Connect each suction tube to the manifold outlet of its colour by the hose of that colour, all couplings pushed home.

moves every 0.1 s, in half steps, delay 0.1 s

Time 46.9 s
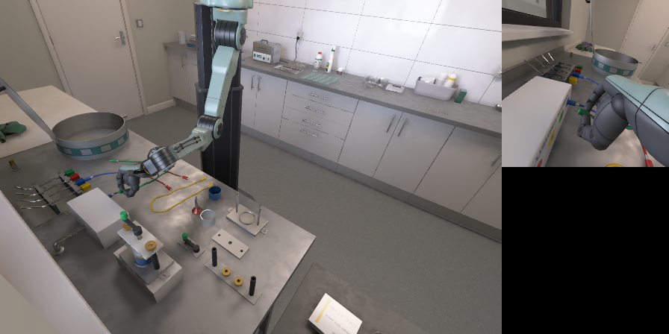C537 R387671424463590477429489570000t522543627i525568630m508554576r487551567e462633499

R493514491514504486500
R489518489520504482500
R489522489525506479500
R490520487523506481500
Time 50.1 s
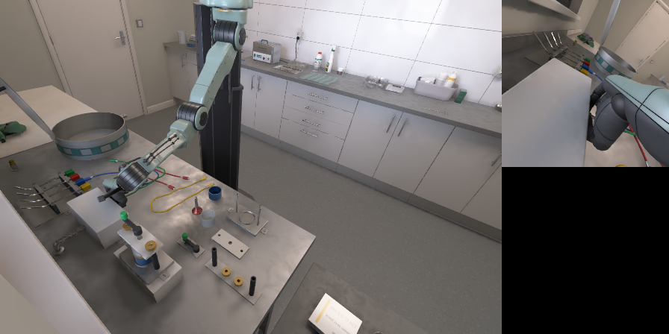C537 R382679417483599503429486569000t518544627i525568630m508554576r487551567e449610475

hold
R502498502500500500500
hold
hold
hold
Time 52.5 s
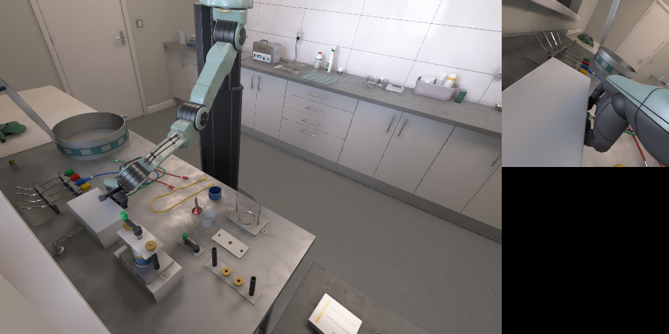C537 R382678418483599503429486569011t520534628i524578630m508552581r487550572e449610476

Ri500499500m500501506r500499506
Rr500499505
R502500502
hold
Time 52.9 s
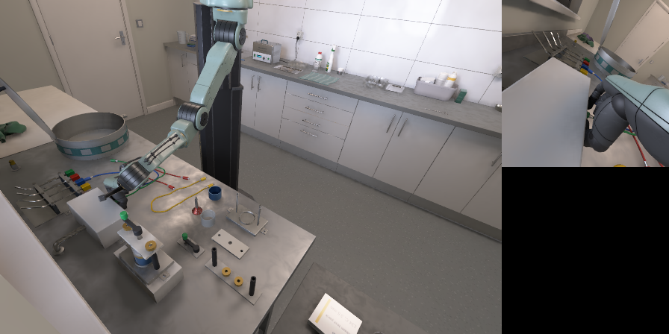C537 R382678418483599503429486569012t522534628i523578630m508552589r487549579e450611476

hold
hold
R502494502
R504484502
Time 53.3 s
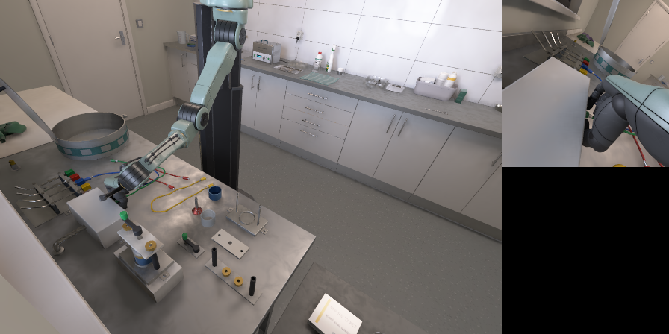C537 R382678418483599503429486569012t522534628i523578630m508553589r487549580e450611476

R507476505
R505472509500502500500
R492474529496508501500
R479478556491516505500
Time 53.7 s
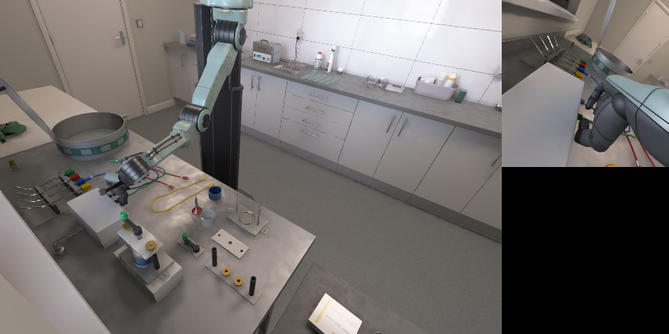C537 R383673419483599502430486570012t522534628i523578630m508553589r487549580e451614478

R468484577487522506500
R456490593483526508500
R451500605481530510500
R450506611483530510500
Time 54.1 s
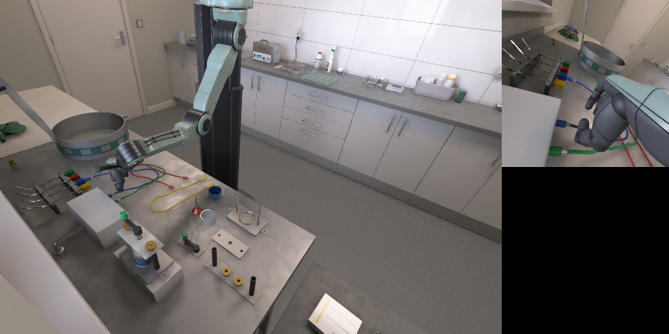C537 R375670437478597494444492583012t522534628i523578630m508553589r487549580e450624491

R452508609485530508500
R453510607485532508500
R455510607485534508500
R456510609487534506500
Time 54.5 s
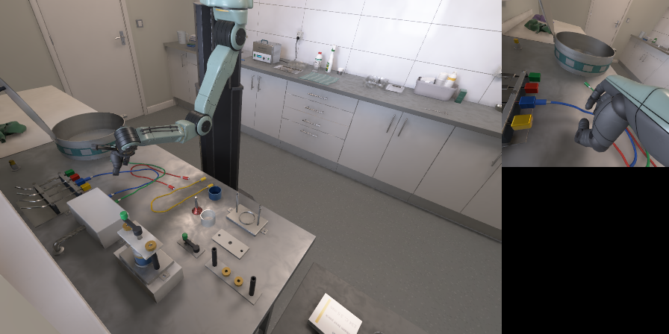C537 R363671461470594487466502594012t522534628i523578630m508553589r487549580e448633506

R458512610489534505500
R458514608489534505500
R464518598490534501500
R474522579492532497500
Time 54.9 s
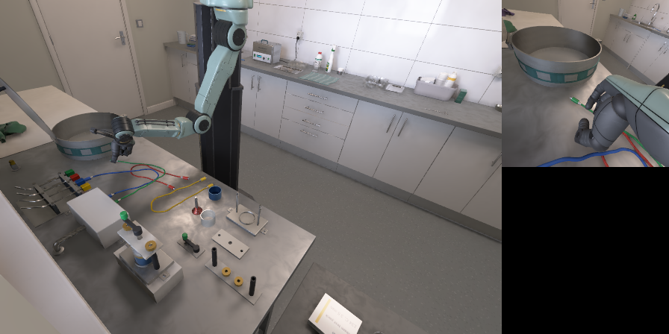C537 R352675488463592487494512599012t522534628i523578630m508553589r487549580e444637519

R485520555497524496500
R493510523
hold
hold
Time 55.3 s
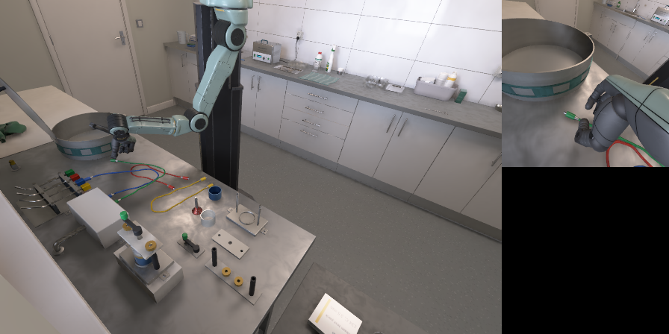C537 R350678495464593489505514599012t522534628i523578630m508553589r487549580e442637521

hold
hold
R492504501503502492500
R484512500506502483500
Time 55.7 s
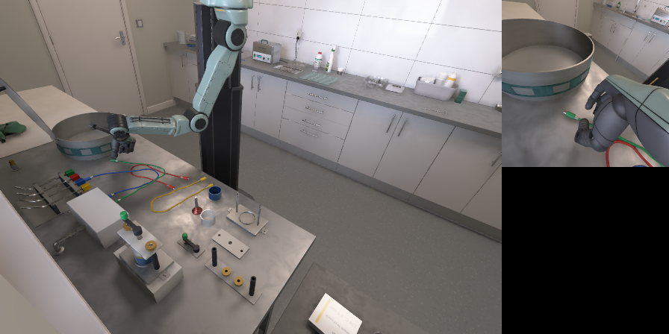C537 R350678495466593490506512599012t522534628i523578630m508553589r487549580e440635520

R478518499509502477500
R474522501511502473500
R476522501511502473500
R484522500509500479500
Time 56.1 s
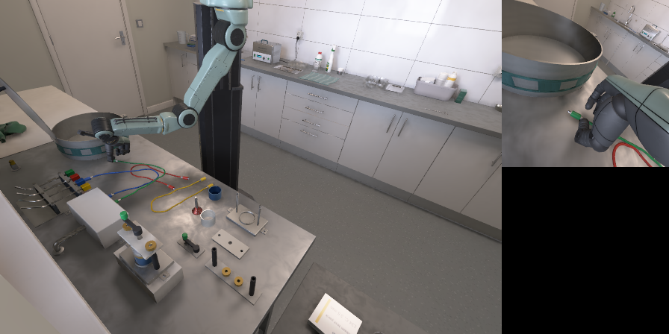C537 R345683496484599499509503600012t522534628i523578630m508553589r487549580e427626513

R492520501503500488500
R498518502500500496500
R500514502
R500512500
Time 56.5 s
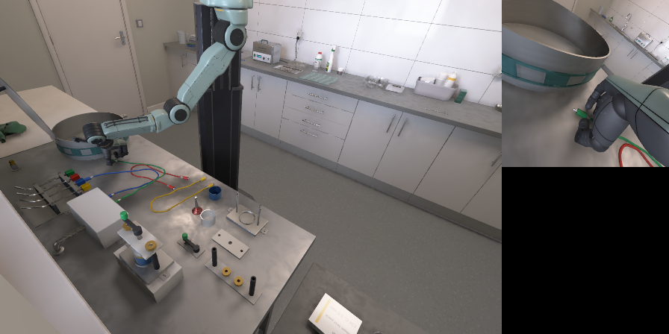C537 R344687496490599501509500600012t522534628i523578630m508553589r487549580e423622511

R500512500
R500510500
R500506500
hold
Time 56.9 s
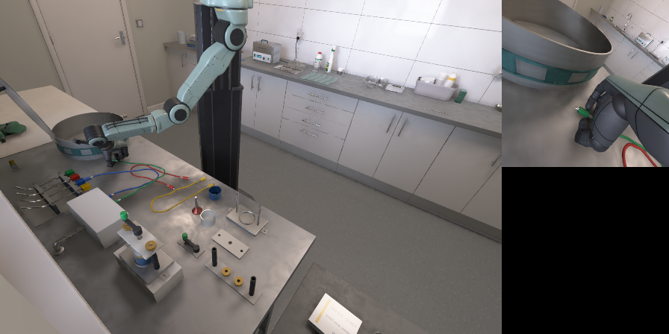C537 R344689496490599501509500600012t522534628i523578630m508553589r487549580e423622511

Rt500500501
Ri499501501
Rt500501501i500499501
Rt500504501i500496501
hold
Rt500504500i500495500
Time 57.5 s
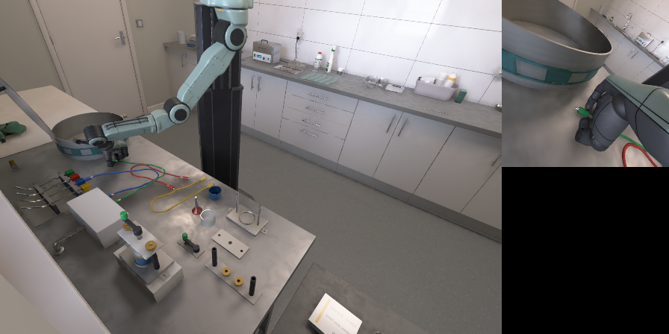C537 R344689496490599501509500600008t522537629i524576630m508553589r487549580e423622511

Ri500495500
Ri500495500
Rt500501500i500496500
Rt500502500i500496500
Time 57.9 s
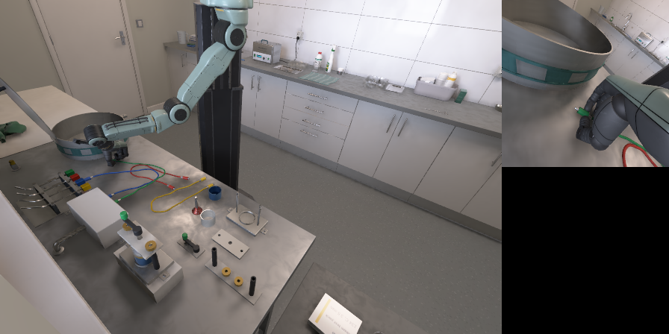C537 R344689496490599501509500600003t522540628i524570630m508553589r487549580e423622511

Rt501504498i501496498r500500499
Rt502516492i503485491m500500497r500500497
Rt504526484i505477483m500500496r500500496
Rt505528482i506475482m500500496r500500496
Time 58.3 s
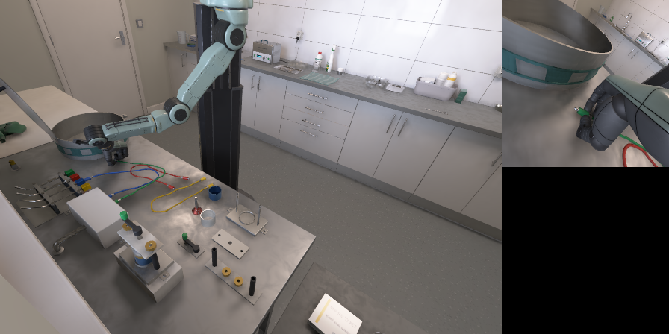C537 R344689496490599501509500600000t522542627i525568629m508553586r487549577e423622511

Rt505528483i506474482m500500496r500500497
Rm500500496r500500497
Rm500500496r500500497
Rm500500496r500501497
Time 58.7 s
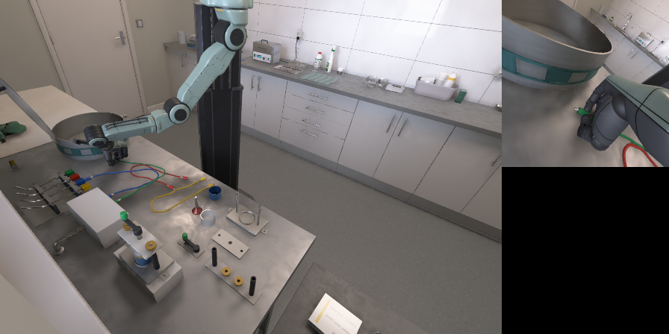C537 R344689496490599501509500600000t522543627i525568629m508553582r487549573e423622511

Rm500500496r500501497
hold
Rm500501497r500501497
hold
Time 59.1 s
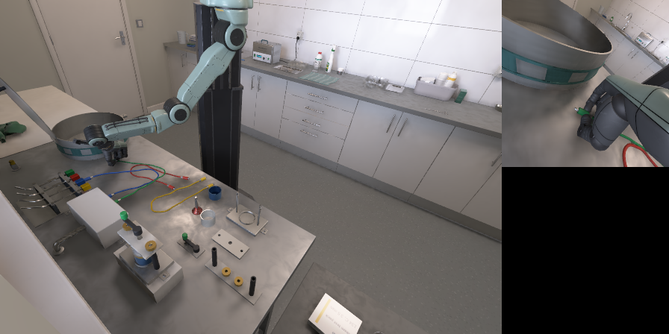C537 R344689496490599501509500600000t522543627i525568629m508553577r487550569e423622511

hold
R500496500
R500488500r499501499
R500480498500498502500
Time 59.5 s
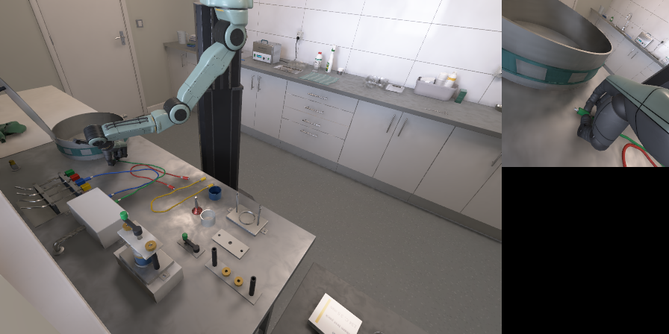C537 R344688496490599501509500600000t522543627i525568629m508554576r486551568e423622511

R503472494501494504500
R502460480502482512500
R502450466501470522500
R497440457500464520500
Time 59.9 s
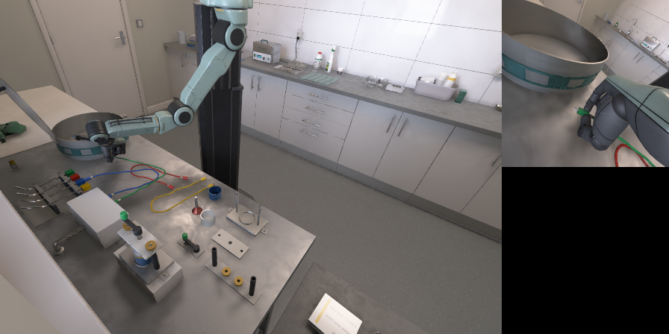C537 R344681493483599500499500600000t522543627i525568629m508554576r486552567e427625512

R488434454497460512500
R471446454492458501500
R461464459489456493500
R455478460487454490500
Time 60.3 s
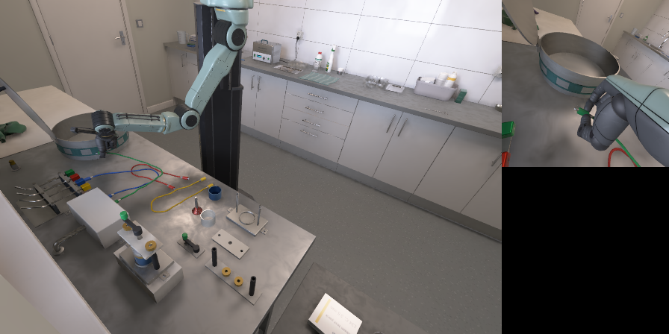C537 R339668481480597487464505593000t522543627i525568629m508554576r486552567e432628512

R452492462485454490500
R456500466483454490500
R463508471481454490500
R467518472483460490500
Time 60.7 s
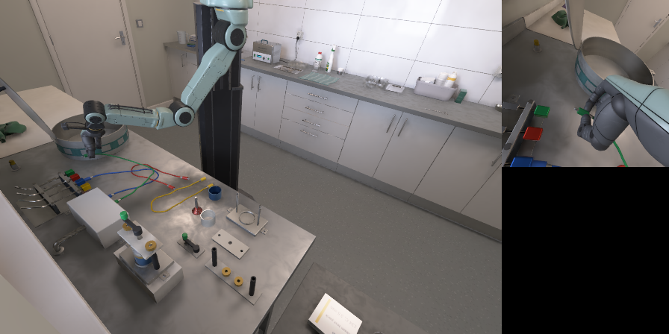C537 R331667473494596474438517577000t522543627i525568629m508554576r486552567e427626513

R471524474489470495500
R484518484492484497500
R495506493496494500500
hold
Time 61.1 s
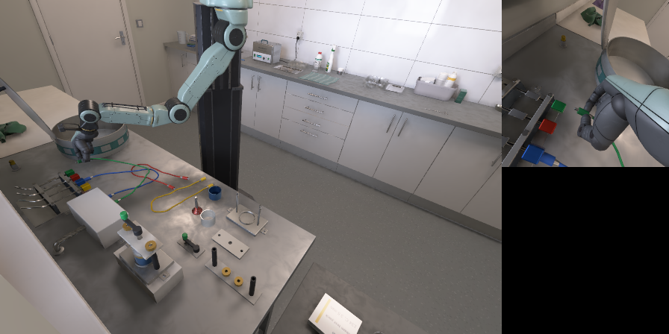C537 R326671468504594467426526562000t522543627i525568629m508554576r486552567e423623515

hold
hold
hold
R498510498504500497500
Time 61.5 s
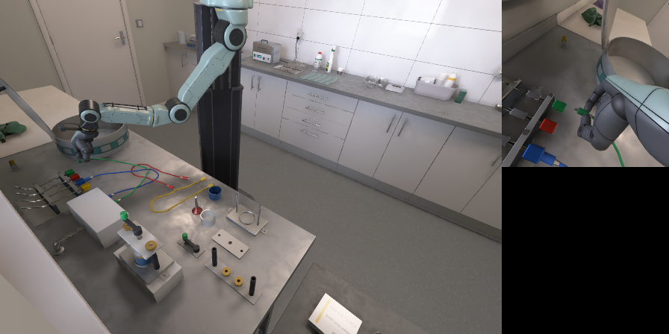C537 R326671468504594466426526562000t522543627i525568629m508554576r486552567e423623515

R499518496507498493500
R497526494511498491500
R495530493513498492500
R493526493511498491500
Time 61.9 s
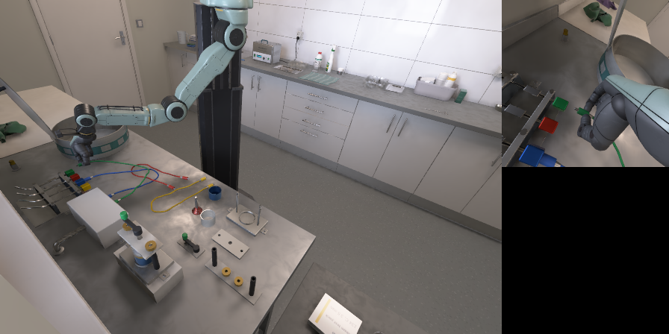C537 R326676468510596473427525563000t522543627i525568629m508554576r486552567e420620512

R493516493507498495500
R495506493504498499500
R497502494
R495498493
